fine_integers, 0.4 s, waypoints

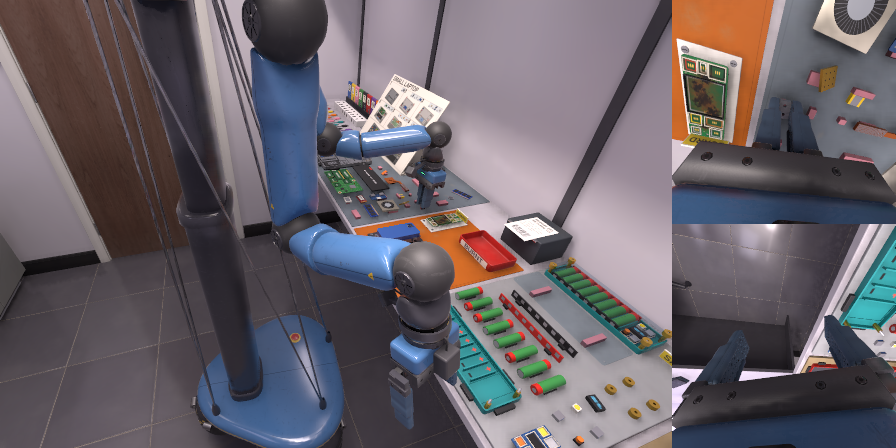R 240 -532 88, 12 -23 -97, 89 46 0, 94. L 516 81 26, 0 0 -100, -22 98 0, 14. Base. Camera 33 -763 602, 18 79 -59, 98 -21 3
24047,-53161,8833,15218,24875,-1956,9400,51571,8087,2577,-3500,31209,-4,1380,0,0,0

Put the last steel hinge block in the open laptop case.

24048,-53163,8835,15218,24876,-1955,9400,51077,10962,4855,-3364,31211,-11,1074,8,-4,0
